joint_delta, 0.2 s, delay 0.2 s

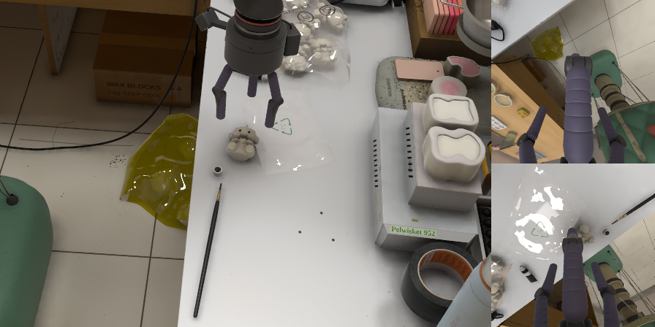R joints -7 90 -12 50 -31 60 32, 702 -73 70, -1 -12 -99, -14 -98 12, 71. L joints -7 31 14 108 -36 36 38, 479 123 210, 0 0 -100, 0 -100 0, 102. Torso joints 245. Camera 668 -798 838, 3 63 -78, 100 3 7

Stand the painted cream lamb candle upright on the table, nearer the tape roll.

R504513501487499497498500
